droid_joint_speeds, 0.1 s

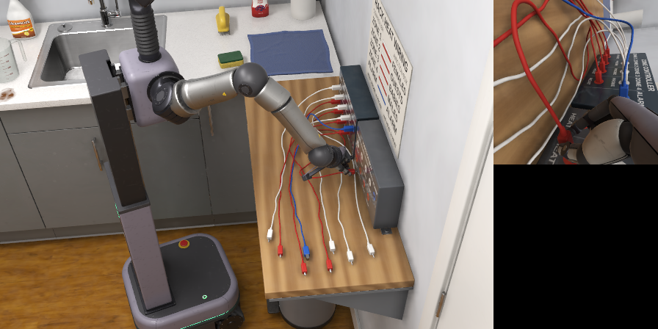R joints 133 34 -24 89 -105 44 0, 527 -393 49, 52 -23 -82, 42 91 1, 3, tips 12 28 105, 14 49 106, 6 38 52, -8 36 47. Torso joints 846. Base. Camera -174 -1566 1328, 23 70 -68, 93 -35 -5

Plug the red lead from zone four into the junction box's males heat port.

[-0.03, 0.03, 0.08, -0.01, 0.13, -0.12, -0.10, 1.00, 0.000, 0.000, 0.000, 0.000, 0.000, 0.000, 0.000, 0.000, 0.000, 0.000, 0.000, 0.000, 0.000, 0.000, 0.000, 0.00]
